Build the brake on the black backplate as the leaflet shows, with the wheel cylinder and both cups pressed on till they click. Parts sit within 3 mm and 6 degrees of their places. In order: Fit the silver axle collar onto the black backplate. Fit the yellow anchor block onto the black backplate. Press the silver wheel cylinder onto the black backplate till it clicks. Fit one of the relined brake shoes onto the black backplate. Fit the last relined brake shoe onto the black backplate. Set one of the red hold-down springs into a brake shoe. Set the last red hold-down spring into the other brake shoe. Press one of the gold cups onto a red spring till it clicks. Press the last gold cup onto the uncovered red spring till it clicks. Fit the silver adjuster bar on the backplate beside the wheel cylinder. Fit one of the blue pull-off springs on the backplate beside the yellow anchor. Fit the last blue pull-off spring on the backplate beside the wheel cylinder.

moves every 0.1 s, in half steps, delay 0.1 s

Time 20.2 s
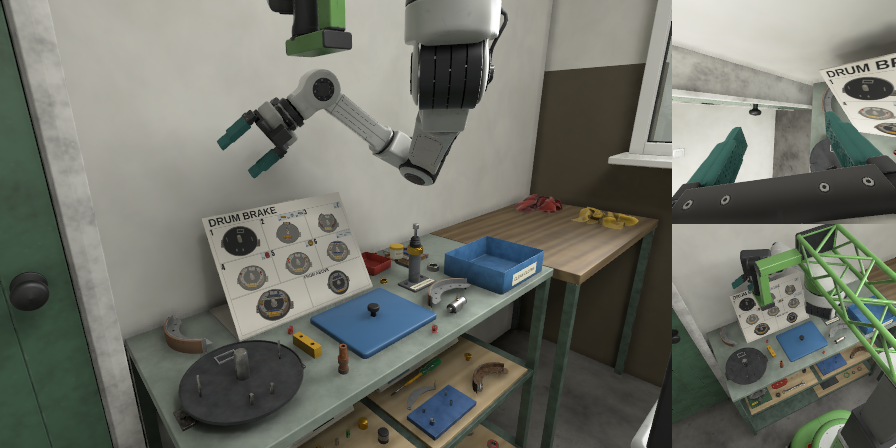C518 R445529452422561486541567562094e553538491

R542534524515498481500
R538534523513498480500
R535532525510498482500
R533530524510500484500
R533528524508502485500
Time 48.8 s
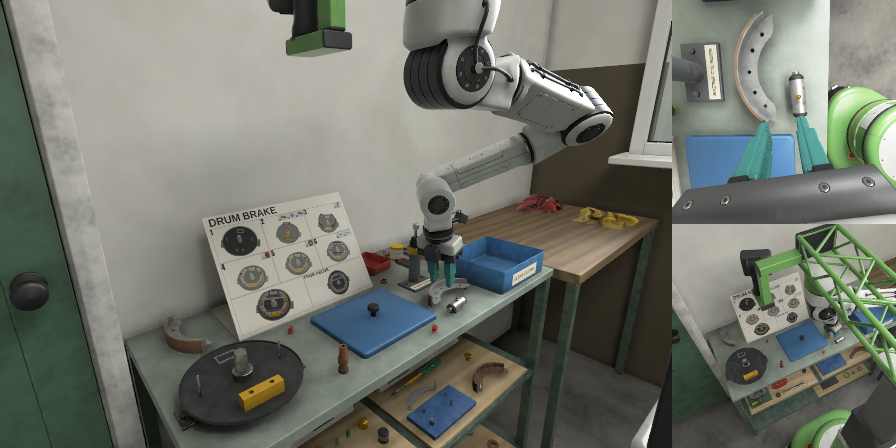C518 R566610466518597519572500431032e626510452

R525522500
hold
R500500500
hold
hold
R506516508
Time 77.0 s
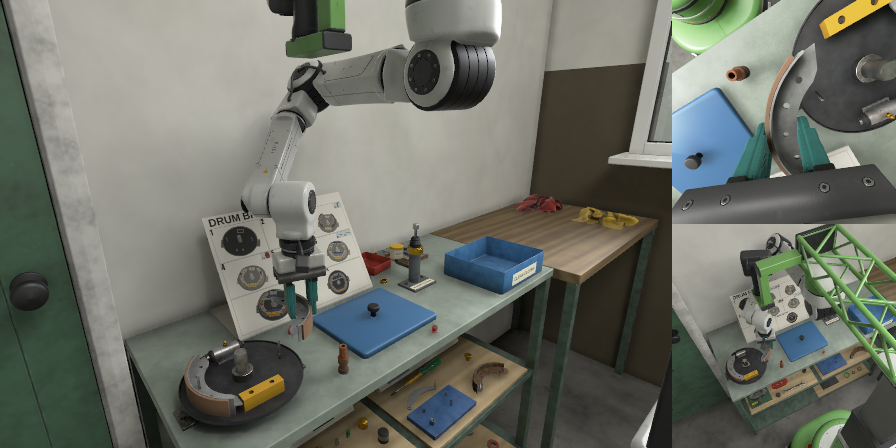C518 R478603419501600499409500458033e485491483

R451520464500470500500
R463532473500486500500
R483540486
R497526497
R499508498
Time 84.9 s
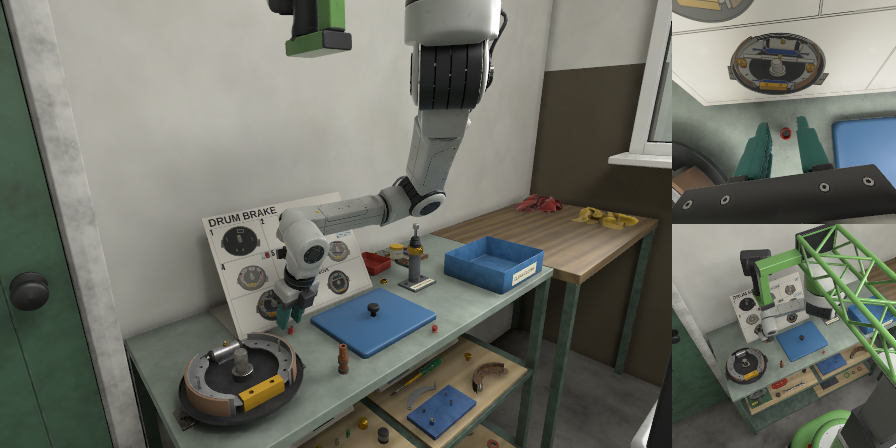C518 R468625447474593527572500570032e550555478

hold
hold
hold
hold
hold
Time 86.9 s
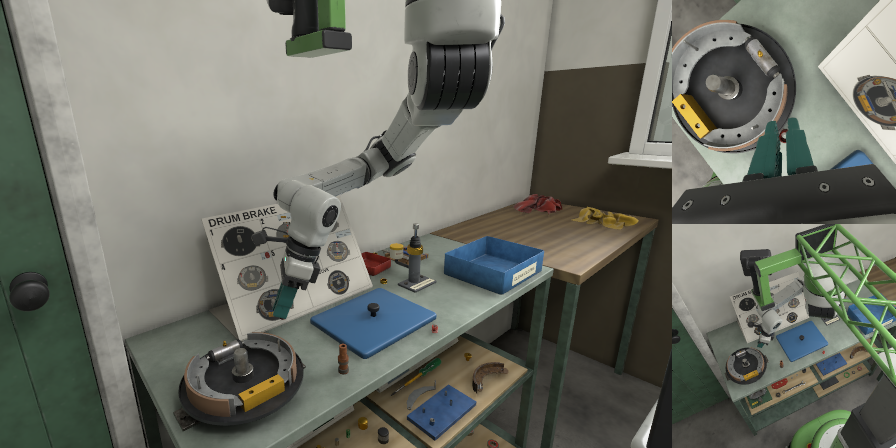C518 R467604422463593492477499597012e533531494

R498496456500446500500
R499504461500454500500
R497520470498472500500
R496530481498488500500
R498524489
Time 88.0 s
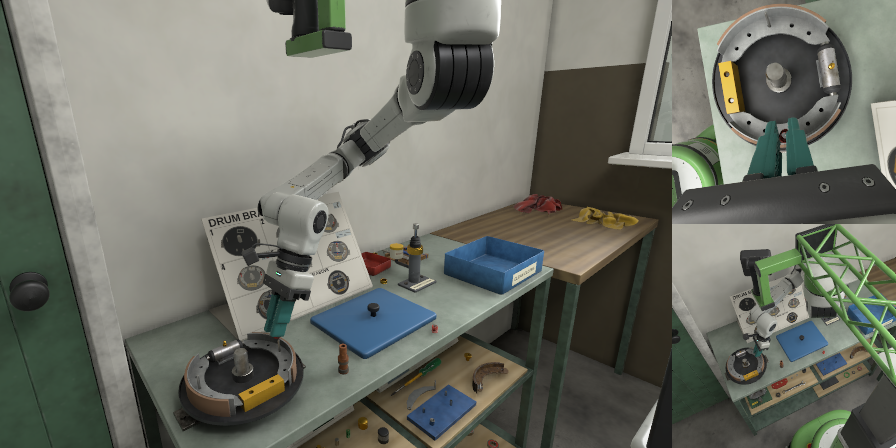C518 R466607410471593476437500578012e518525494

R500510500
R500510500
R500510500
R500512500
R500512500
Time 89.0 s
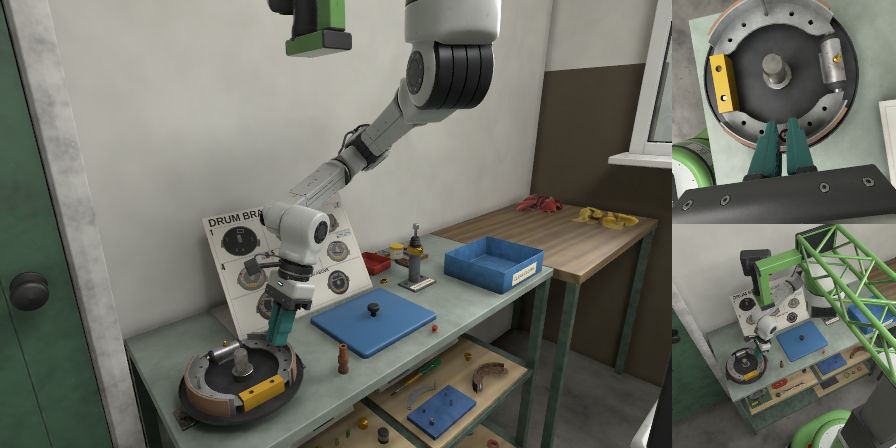C518 R466613410471593476437500578012e519528492

R500512500e493502496
R500510500
R500508500
R500506500
hold
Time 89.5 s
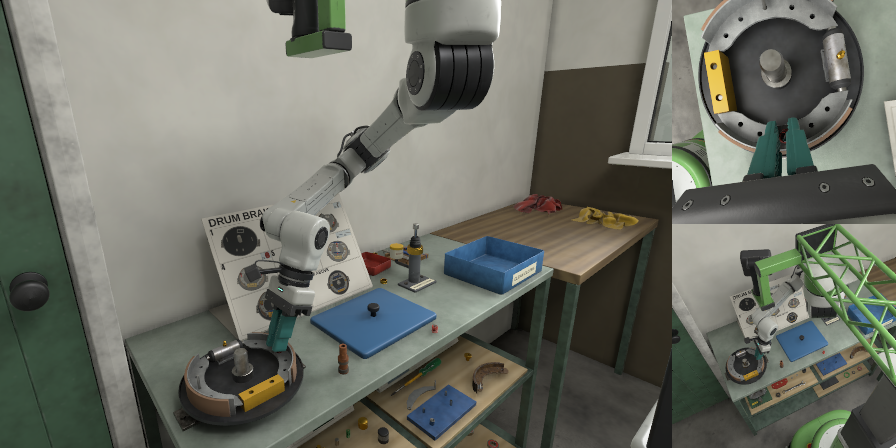C518 R466616410471593476437500578012e518529492

R500500500
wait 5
R500500500500500500510
R500500500500500500506
hold
hold
hold
hold
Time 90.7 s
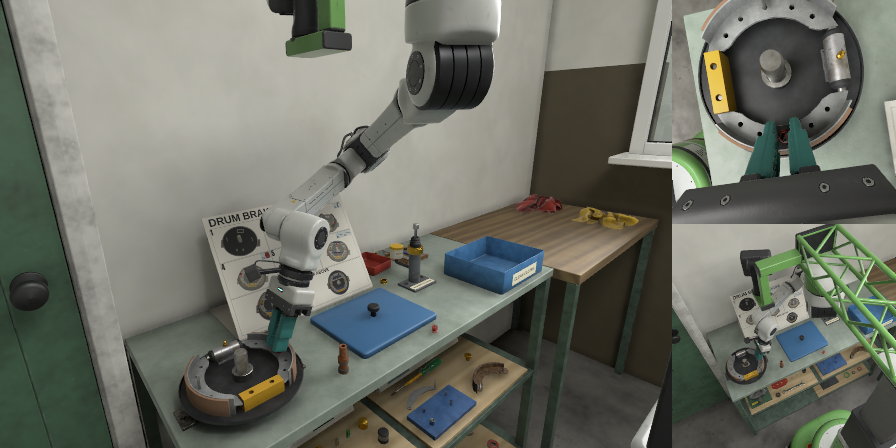C518 R466616410471593476437500578018e518529492

R502484500
R502458500
R509442506500510500500
R523442516500524500500
R536456523500540500514
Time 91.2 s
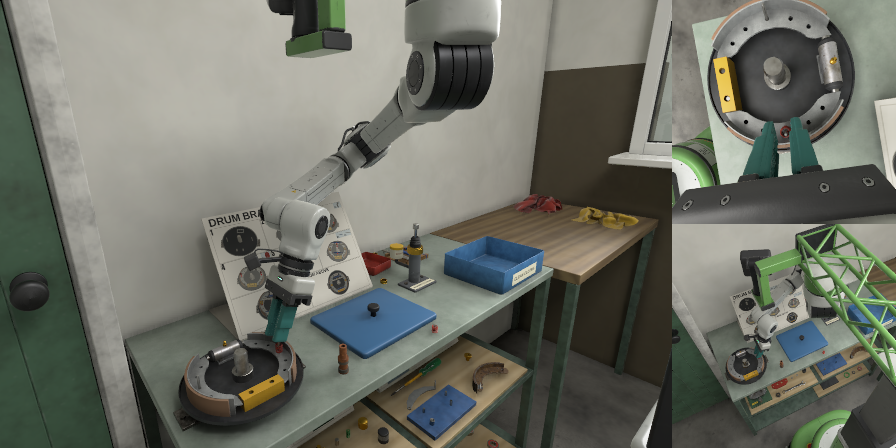C518 R467608410470593477439500579018e520526494

R541476526500554500500
R543490527500562498500
R544496529502564499500
R544498529502564500500
R544498529500564500500
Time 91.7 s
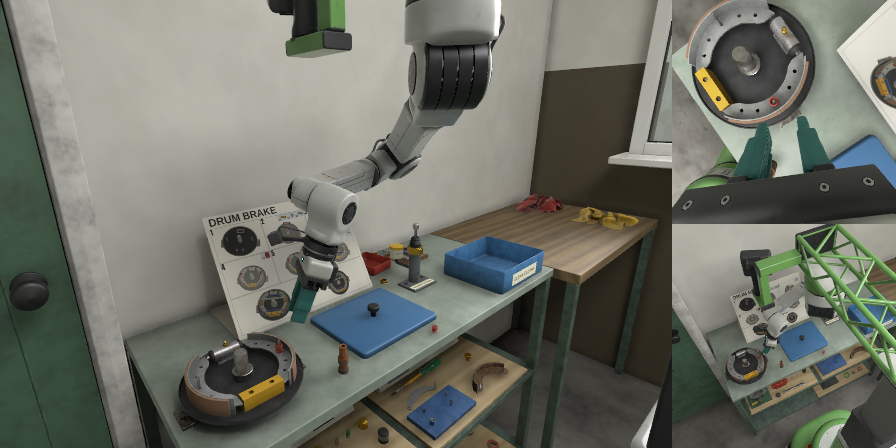C518 R478602417464593493482500598032e540536493

R547500528500564498500
R549500526500564498500
R546500523502560500500
R538502521502550500500e534522477
R535504517500544498500e466480521
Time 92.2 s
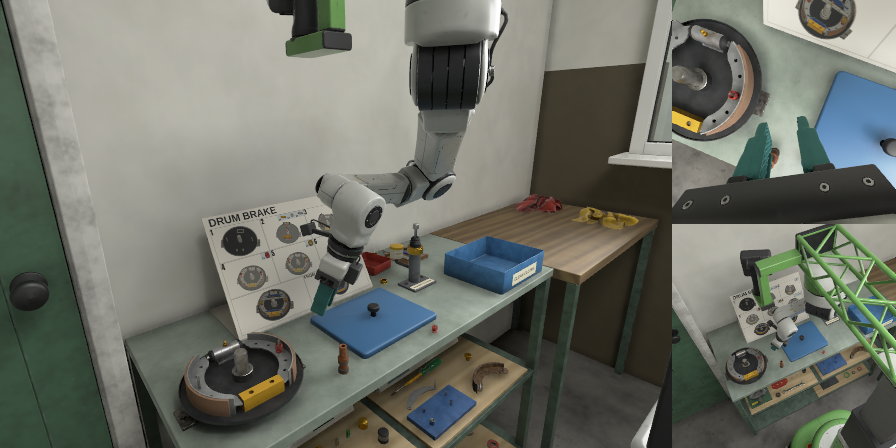C518 R490602425466593514539500592032e559547484

R537502517500546498500e392438557
R539502519500550498500e370430553
R542502520500556500500e409456528
R548504522500560500500e470490505
R552506523500564498500e500504498
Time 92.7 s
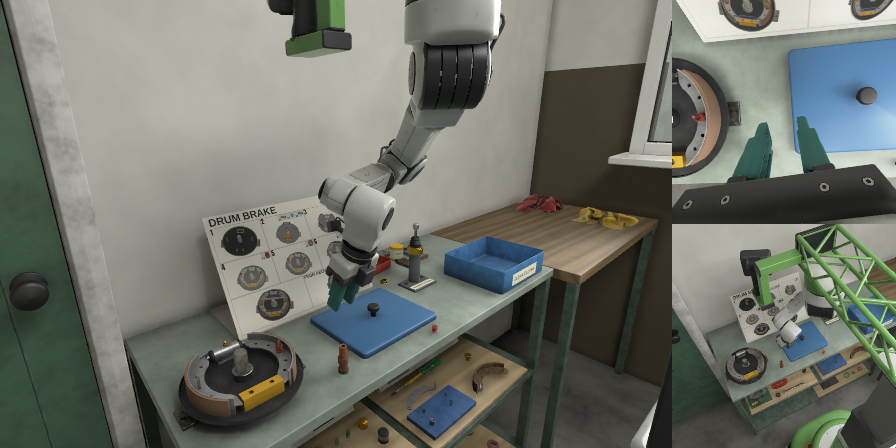C518 R500603430475593527575500567032e540536492

R555508521500564498500e500502500
R553508519500564500500e495494503
R553506519500564500500e520500501
R554508517500564498500e557514495
R554510515500564498500e583522487
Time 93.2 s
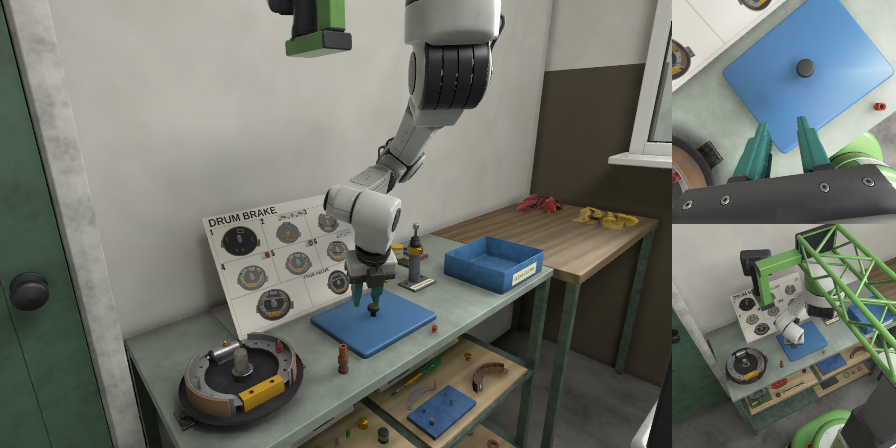C518 R514604435494593536599501515032e542536493

R554512513500564500500e592518483
R556512513500564500500e595510481
R554512513498564500500
R553512511498564500500e604504467
R553514511500564500500e609506456
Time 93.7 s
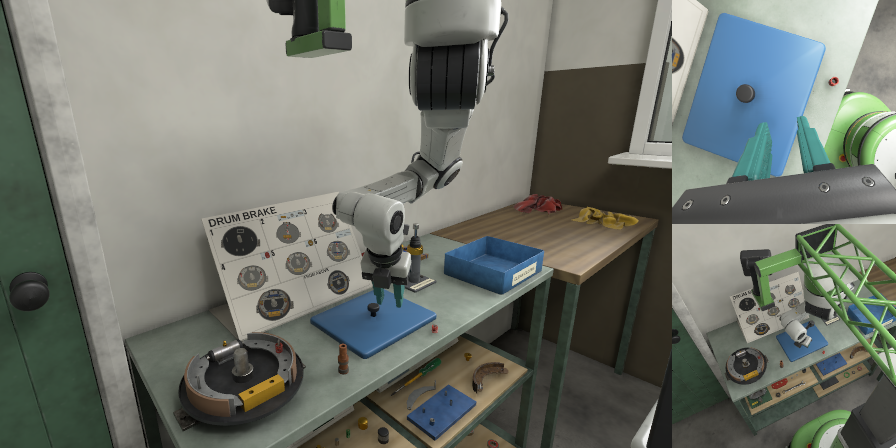C518 R528608439515593533590500457032e565540488

R553514509500562500500e604502453
R553516509500562500500e604498444
R553516509500564500500e611502422
R552518506500562500500e609506403
R550520506500552500500e592504405
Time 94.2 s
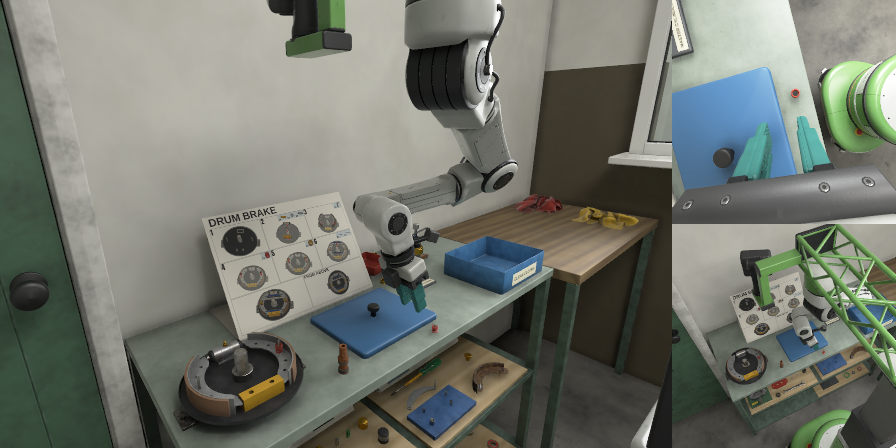C518 R542612441531593518552500414032e594540473

R546524507500540500500e570498422
R539532507500522500500e545494447
R528532505e529496464
R516520504e513498478
hold
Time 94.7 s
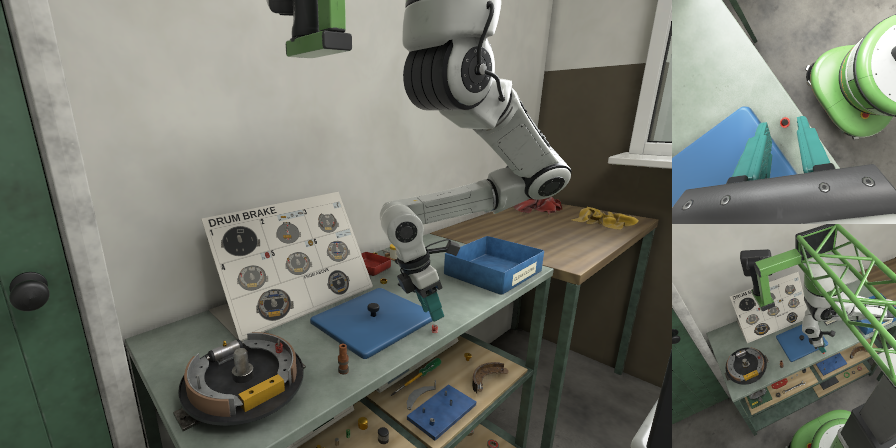C518 R553619443535593508524500403032e611540455

hold
hold
R508512502
R516526504e511504478
R514532501e512510466
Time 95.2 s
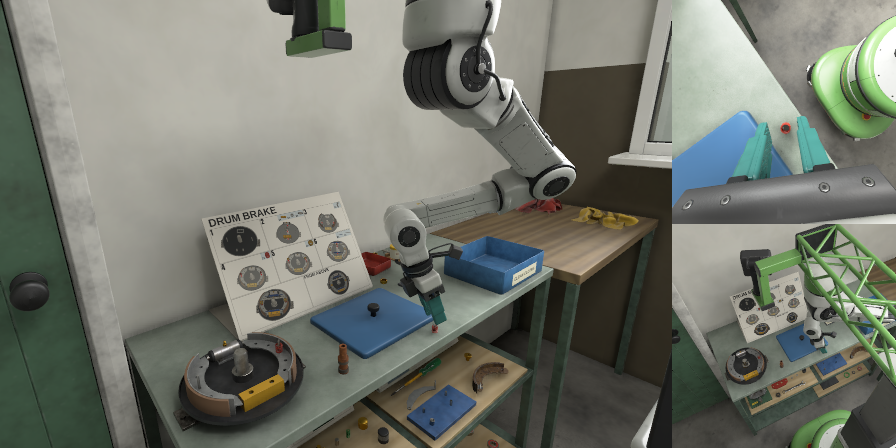C518 R555621443535593509524500403032e612540454

R506526499500500500468e507514471
R502516500e502510484
R500508500
hold
hold
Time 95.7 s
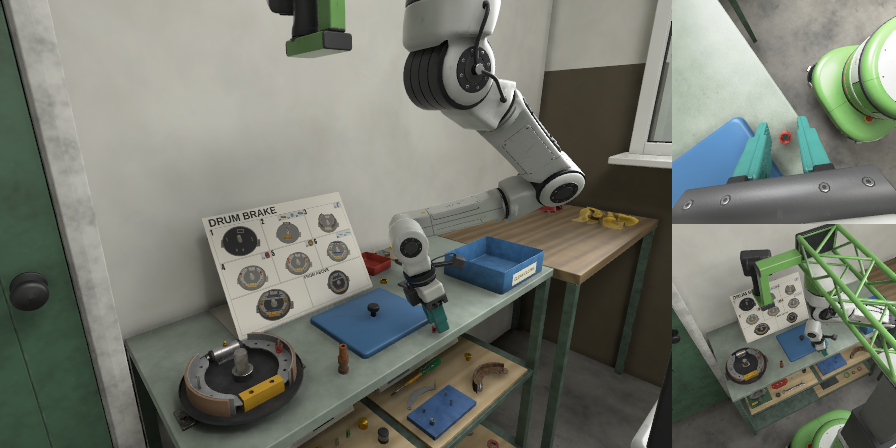C518 R556626443535593509524500403031e613542448

hold
hold
hold
R492474498
R481450495500494500500
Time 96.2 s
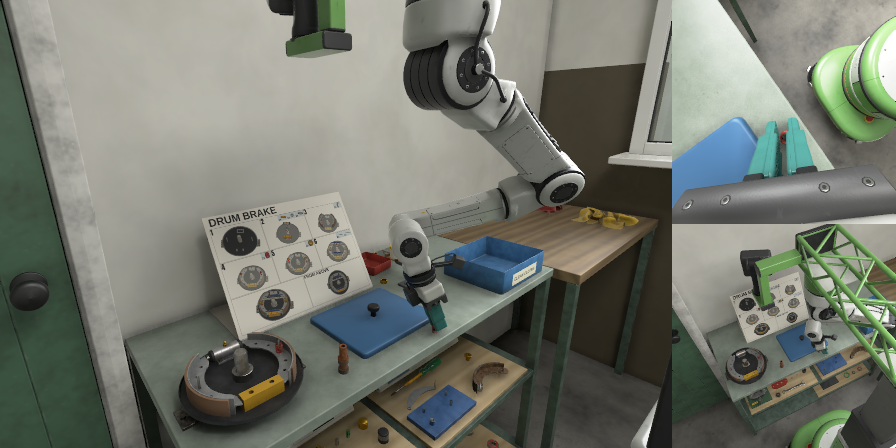C518 R556626443535593509524500403012e613542448

R462446489500478500500
R444458485500460500500
R430468481500446500500
R427474480500438500500
R427478480500436500500
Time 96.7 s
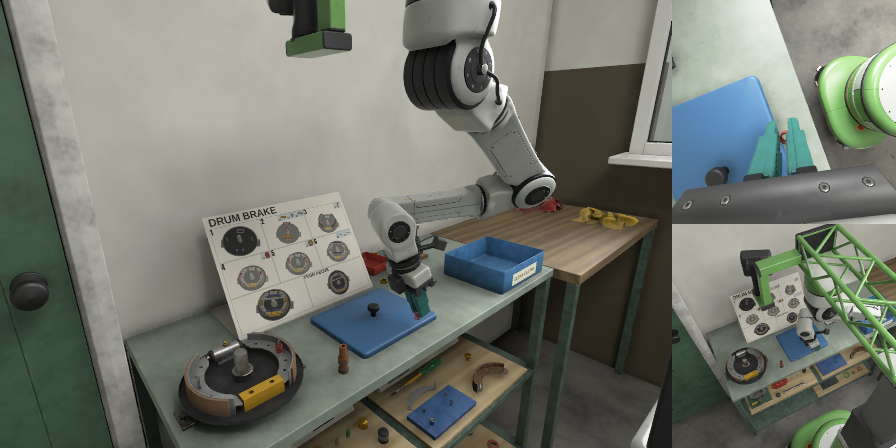C518 R543615440530594519553500415012e604545458

R427480480500436500500
R427480479502438500500
R427482477502440500500e393524543
R430484475500442500500e376508555
R433484478500444500500e367494557
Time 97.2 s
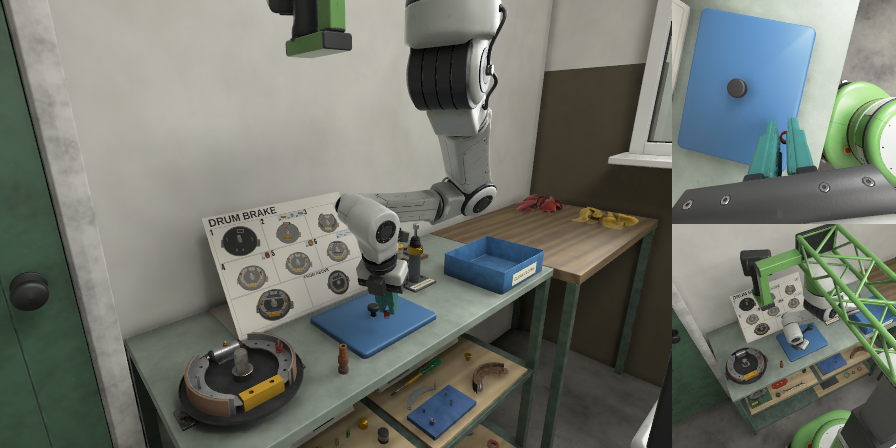C518 R524609434515593533591500458012e578553472

R434484476500442500500e358482553
R430484473500440500500e343470547
R426486472500438500500e329456537
R425486470500436500500e330446523
R424486465500436500500e356452507
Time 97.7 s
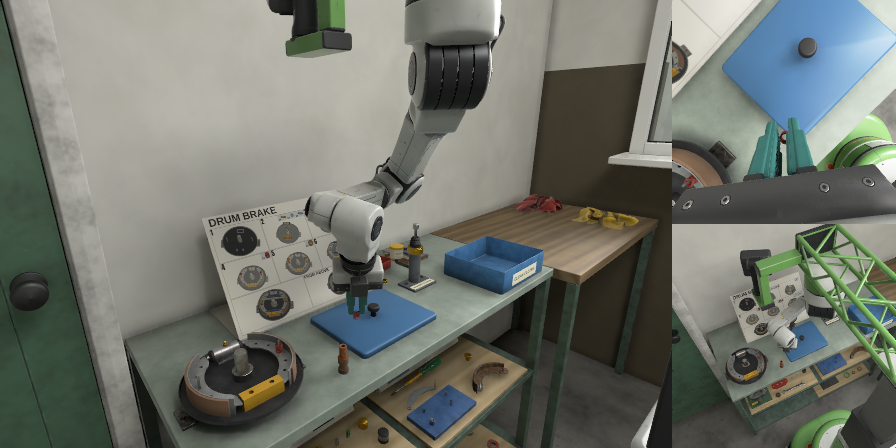C518 R505606428496593536599500511012e538547485

R426486464498436500500
R428488464498436501500
R428488464500436502500
R429490463500436500500
R429490463500436500500
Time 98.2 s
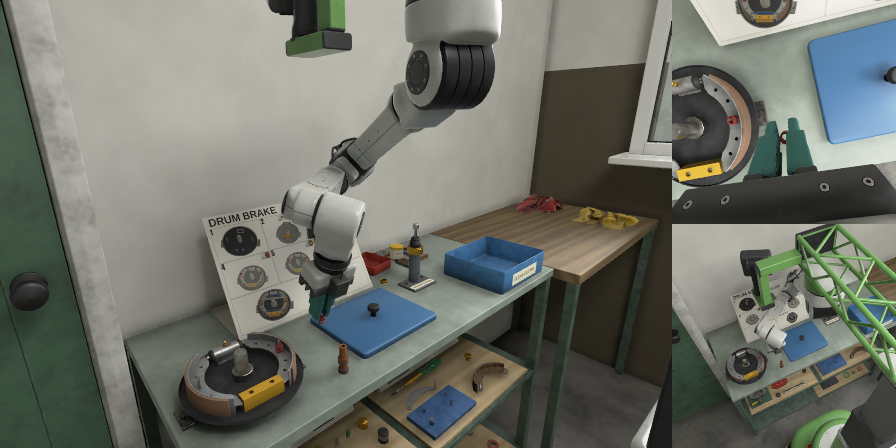C518 R486602418477593528576500564012e509536484

R429492461498438501500
R432492459498438501500
R432492459500436500500e441438488
R434494458500436500500e442436484
R434494456498436500500
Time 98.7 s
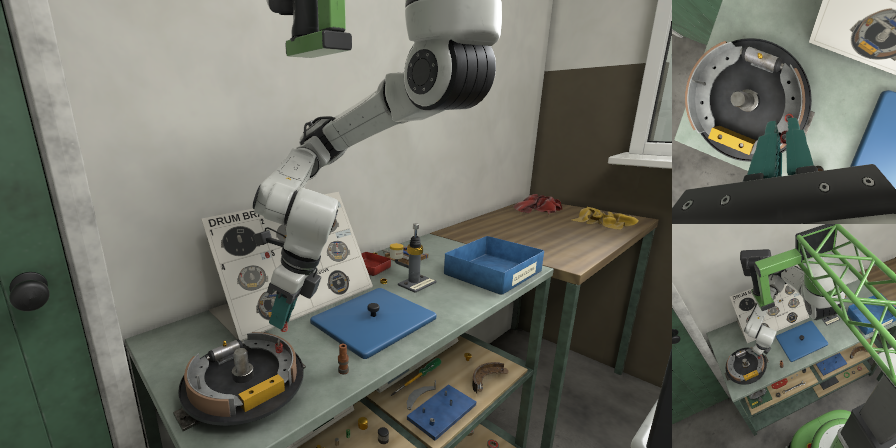C518 R467600408466593511528499596012e492522481

R434496456498436500500
R436496456498436500500
R436496456500436500500e454440470
R439498455500438502500e453440466
R439500455498438500500
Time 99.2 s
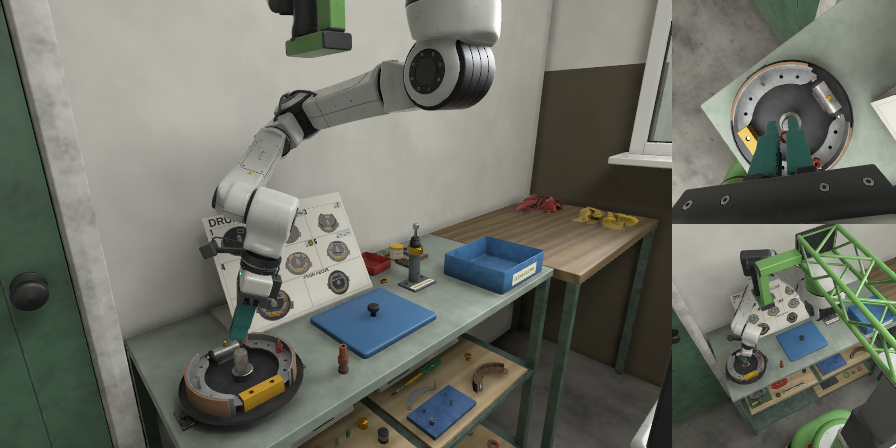C518 R452600397465593492476499597012e479507475

R441504455498444500500
R438508457498458500500
R451520464500476500500
R468534478500490500500e479518466
R484534490e490522481
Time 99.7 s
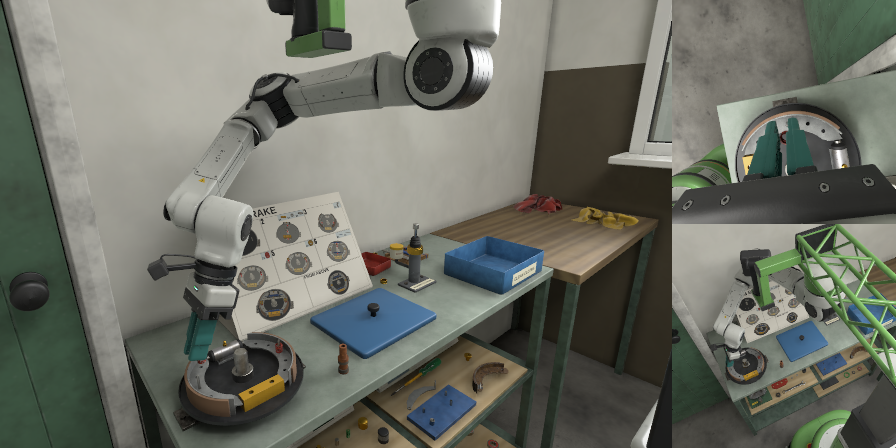C518 R436603385472593478437500578012e468498464

Re496512491
hold
hold
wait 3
R500502500
R498504500
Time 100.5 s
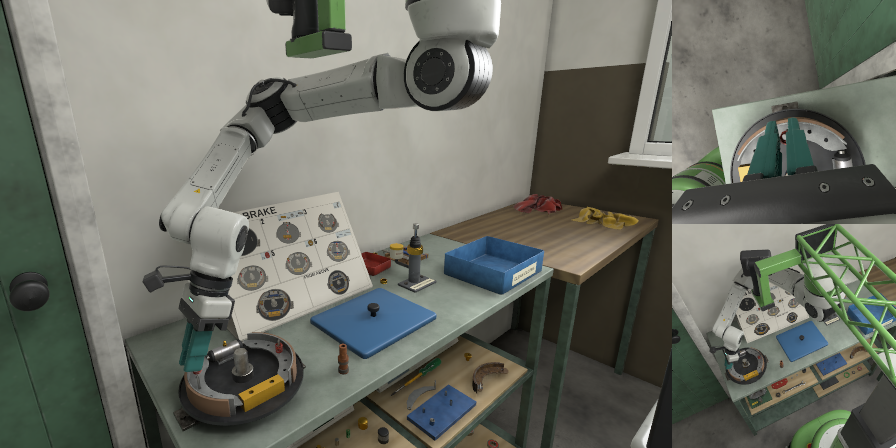C518 R434606384472593478437500578012e467501461

R499508498
R500510498
R502510500
R500510500
R500512500
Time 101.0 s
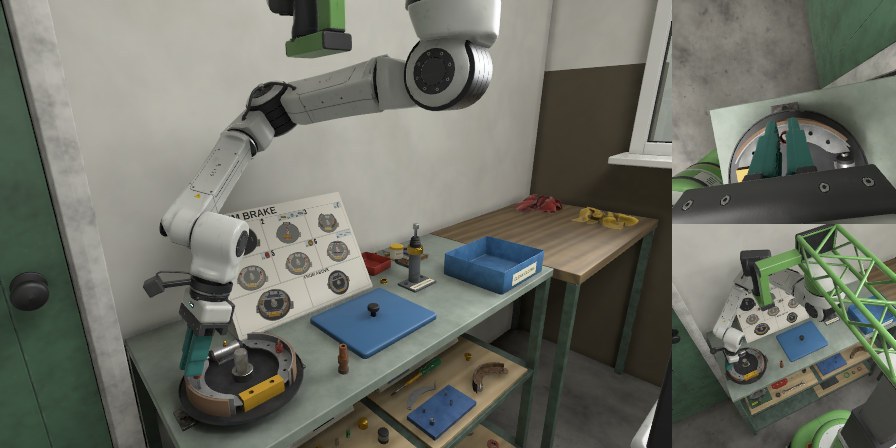C518 R434609384472593478437500578012e467503460

R500512500
R500510500
R500510500
R500512500
R502512500
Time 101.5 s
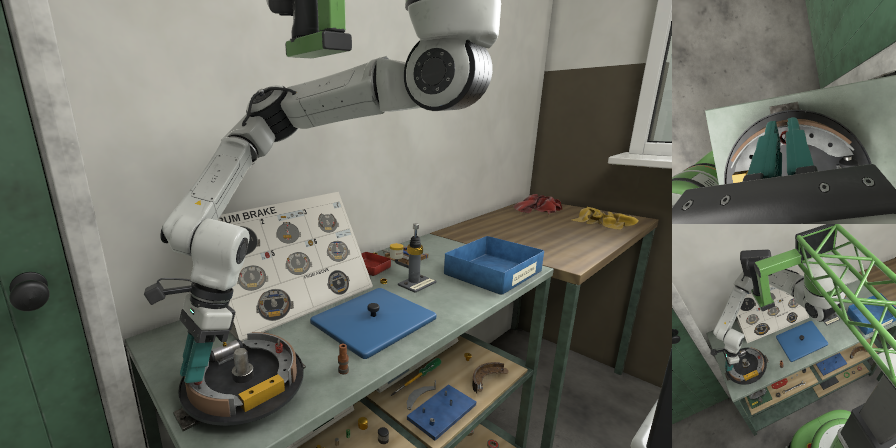C518 R434612384472593478437500578012e467505460

R500512500
R500510500
R500510500
R502508500
hold
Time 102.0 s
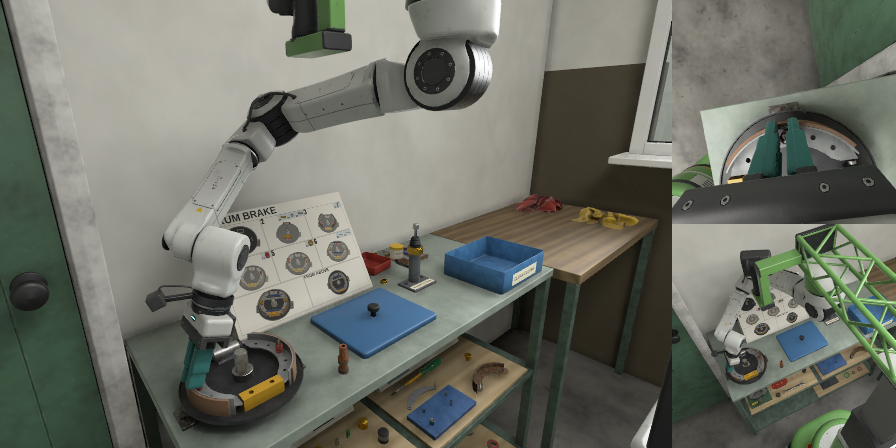C518 R434614384472593478437500578012e467508459

R500500500
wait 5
R500500500500500500510
R500500500500500500506
hold
hold
R502498500
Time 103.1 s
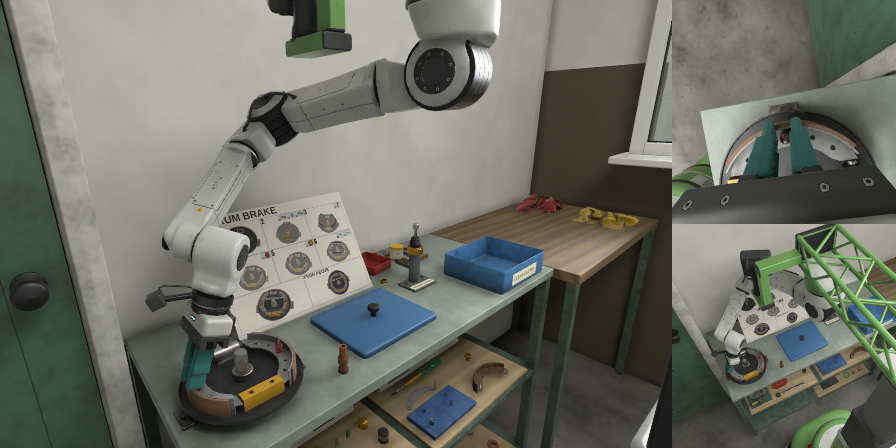C518 R434614384472593478437500578022e467508459

R501478502
R503452505
R514440528500508500500
R530444554500518500511
R544458582500530500500e554472575
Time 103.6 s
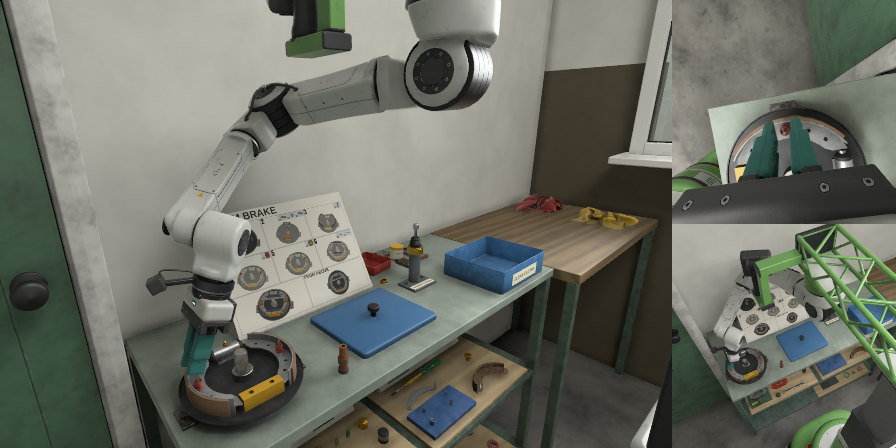C518 R435607386472593478439500579018e468502463

R554472595500540500500e570486585
R558482602500544500500e583496585
R560484603500546500500e590502579
R562486601500546500500e596502572
R565488600500546500500e603502568
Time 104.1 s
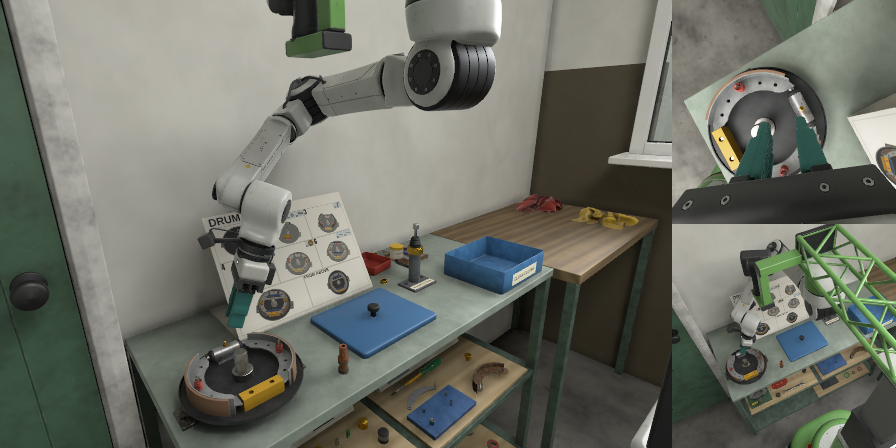C518 R449599411465593489470500595029e488499485

R567490600502548500500e603498559
R567492600502548500500e605496550
R567492600500546500500e615490546
R569494599500546500500e619492536
R571496597502546500500e618488530
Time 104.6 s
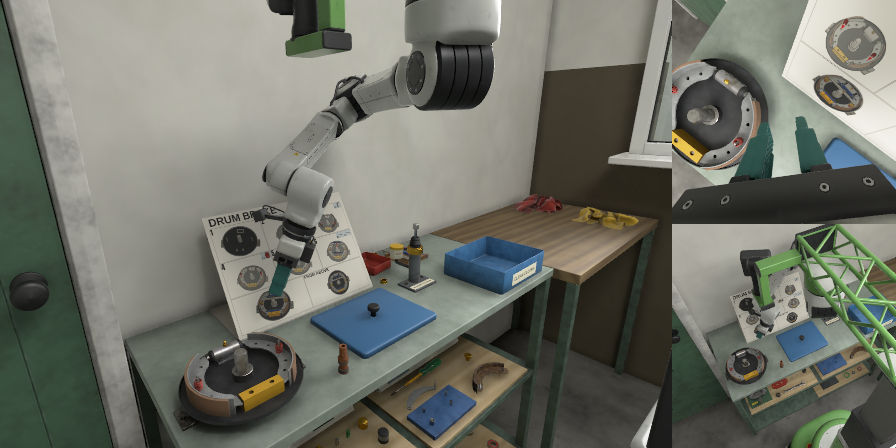C518 R466596437463593504512500599029e516498500

R573496598502548500500e618482522
R576498596500548500500e617482509
R576498594500546500500e617480501
R577502592502546500500e610480497
R579504593502546500500e603478490
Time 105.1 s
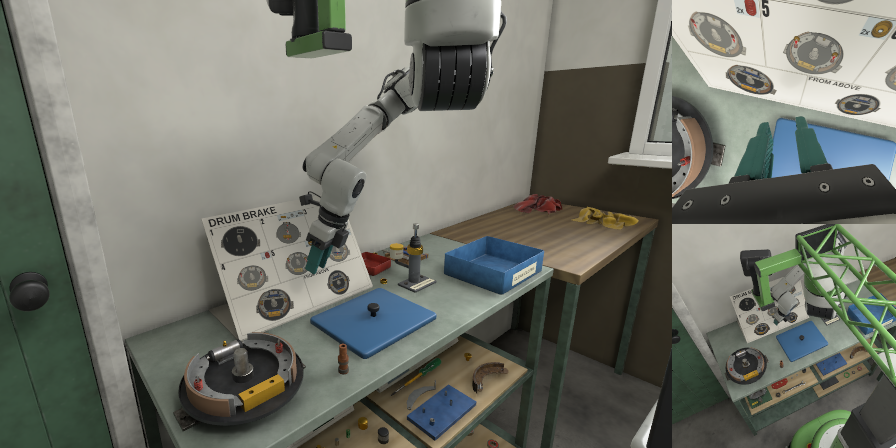C518 R486595463468593519552500585029e548493504

R581504591500546500500e603478483
R581502591500546500500e596480478
R584506590502548500500e586480475
R584508586502548500500e587494469
R586510586500546500500e596510461
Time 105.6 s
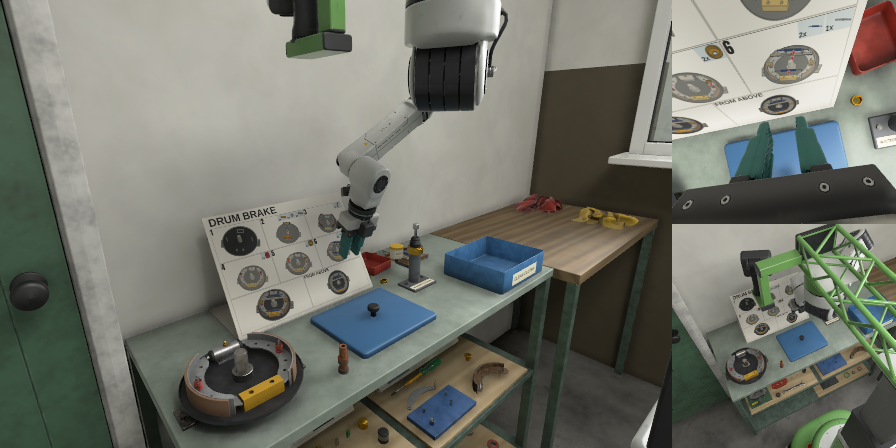C518 R507597487479592532583500556029e574488500

R587514584500544500500
R582528577500534500500
R572546569502520500500
R547572546e539564474
R520588519500502500500e534604469
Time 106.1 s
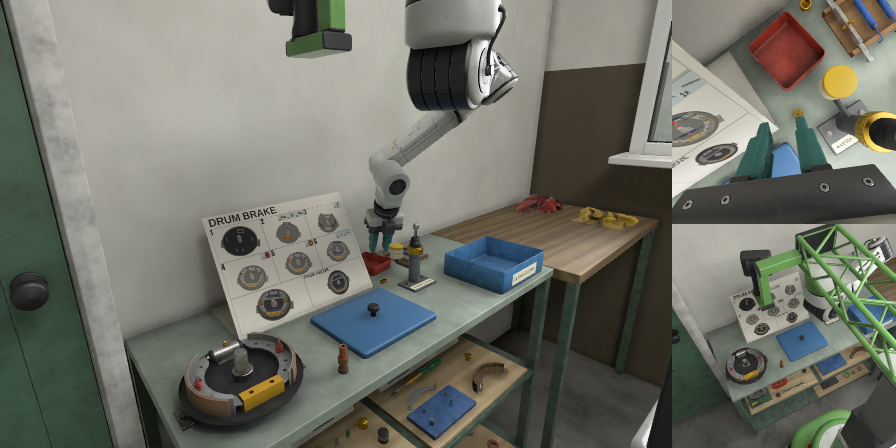C518 R529603508490592537597500525029e594490491

R504582501e519600474
R500562498
R500534500
R500512500
hold
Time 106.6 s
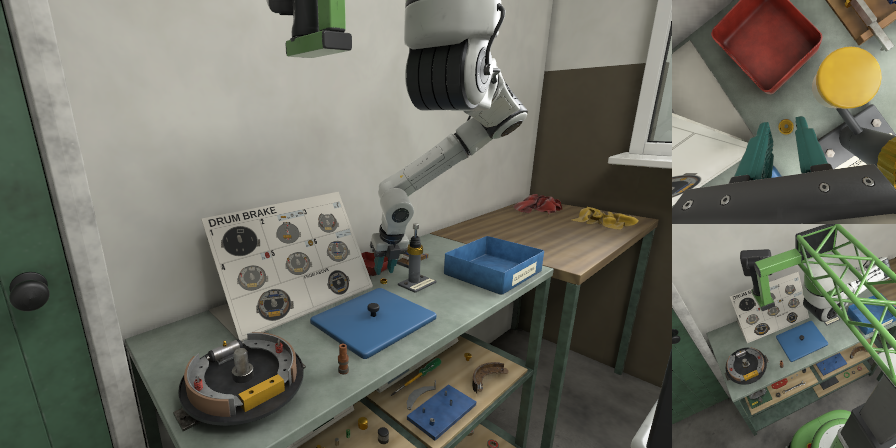C518 R532621511490592537597500524029e598509486

hold
R499514506
R499530514e497532493
R500534510e501542486
R501528504500500500471e506538483
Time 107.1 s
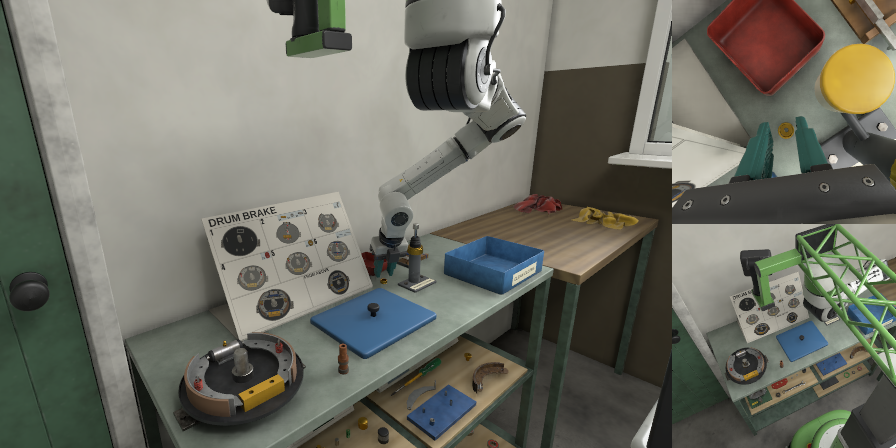C518 R532624512490592537597500524029e597513485

R500516500
R500508500
hold
hold
hold
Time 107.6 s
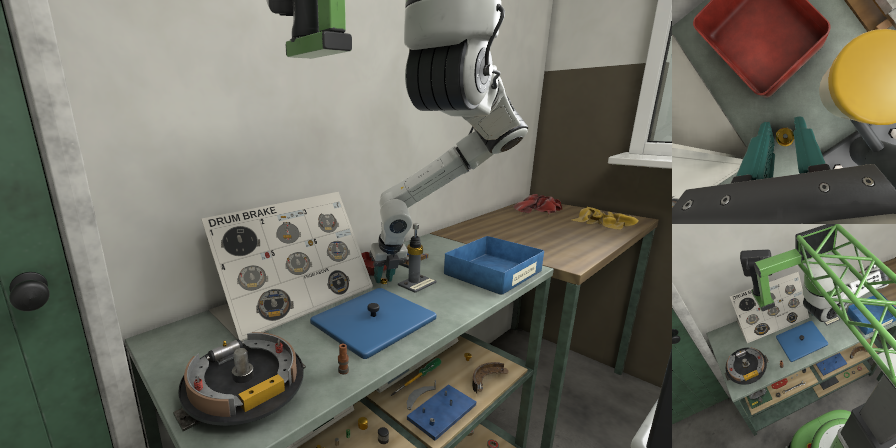C518 R532629513490592537597500524022e598518483

hold
hold
R500472500
R500442500
R500414500
R495402497e515426508
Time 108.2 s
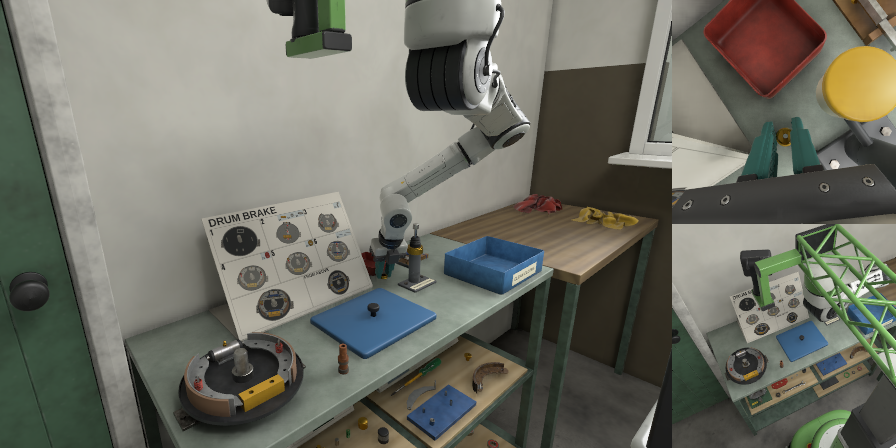C518 R532623513490592537597500524020e599514483

R475404478500492500500e499430514
R449420455500480500500e483446521
R427446435500468500500
R416468422500460500500
R413480416500456500500e445506534
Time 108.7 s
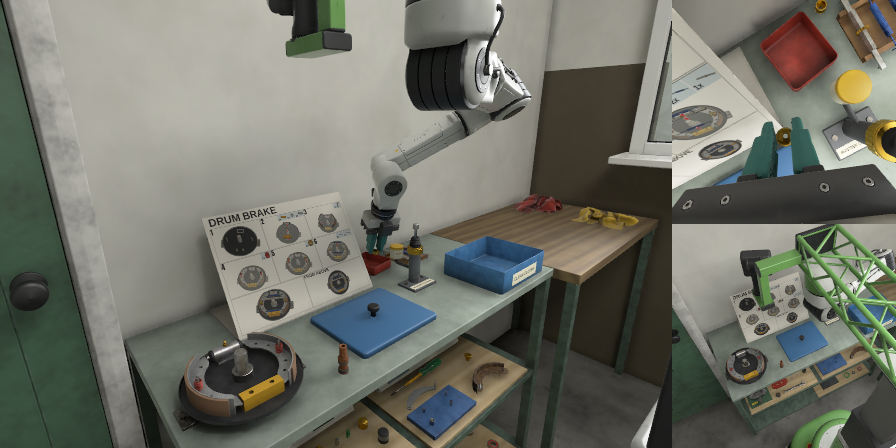C518 R522601504486592536593500537020e598499487

R416486412500456500500e435506538
R419488409500454500500
R422490405500454500500
R426490404500454500500e421520531
R429494401500454500500e411524528
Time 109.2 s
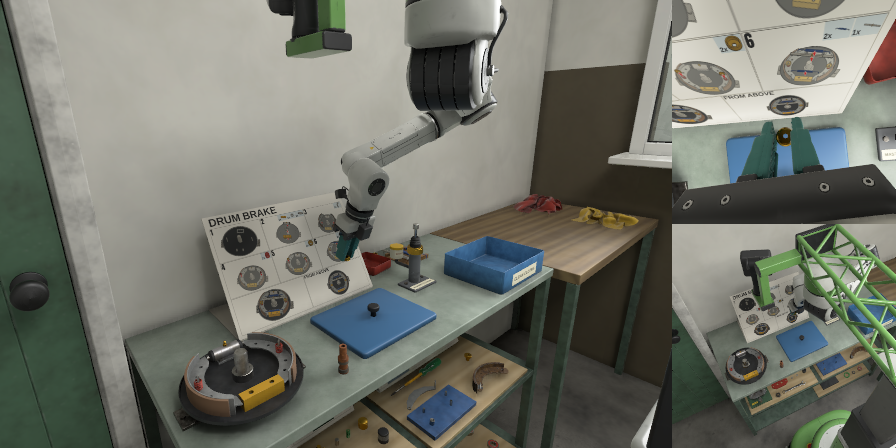C518 R500597481473592528571500571020e582502496

R432496397498454500500e404528522
R434500396498454500500e399532517
R439502393500454502500e392532511
R443504392500454502500e388534502
R448506391500454500500e386536496
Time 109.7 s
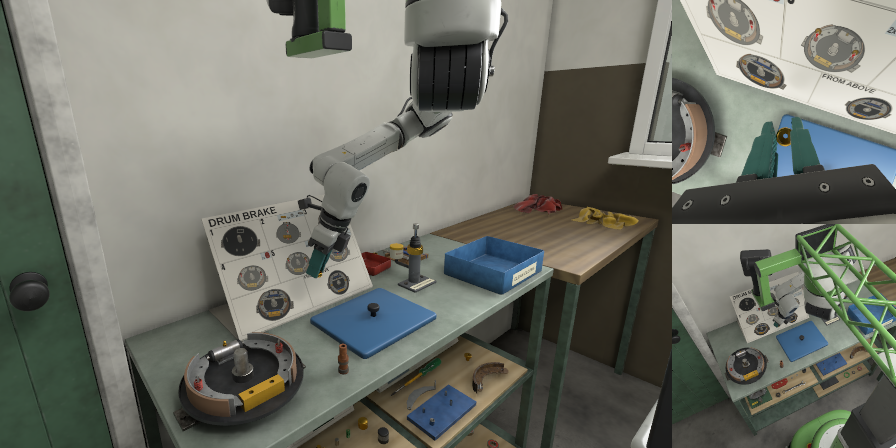C518 R482597454464592514535500594020e556510502

R453508388500456500500e384538487
R457512387500456500500e384538479
R459516387500458500500e388538471
R465522397500466500500e400544462
R474526412498476501500e422546457
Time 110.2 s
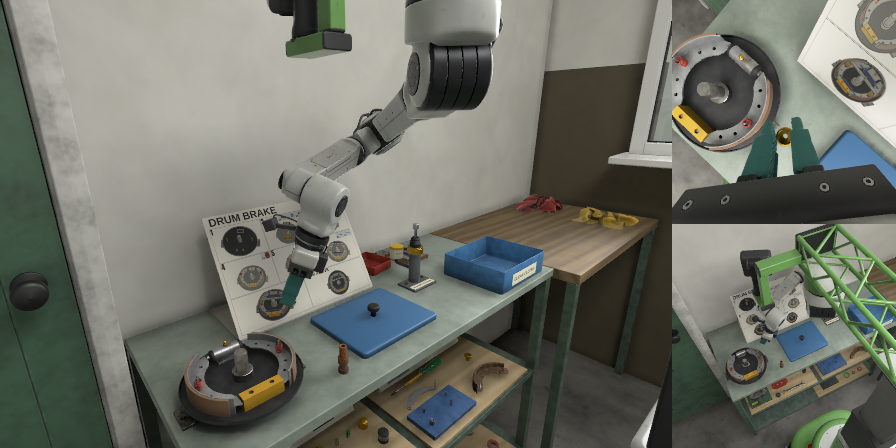C518 R470600425462592499495500600020e525520498

R483534441498488501500
R491538469
R496526489500500500500
R501510496
hold
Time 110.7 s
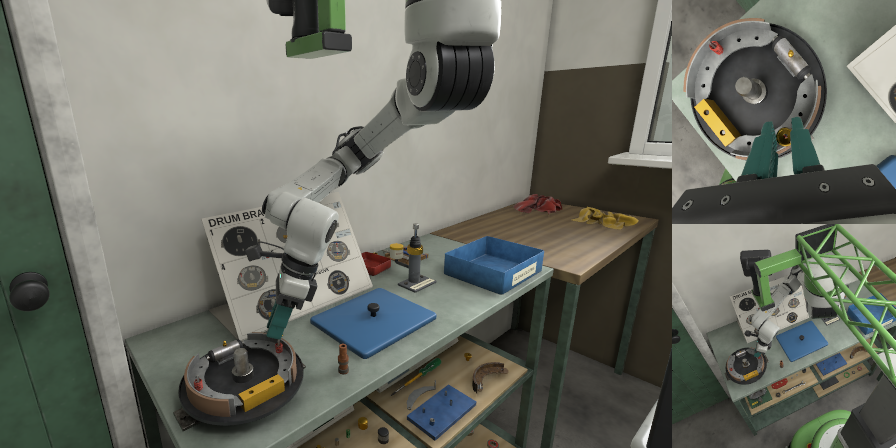C518 R465608411462592494484500599020e514530490

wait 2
R500500500
R500504500
R500508500
R500510500
R502510500
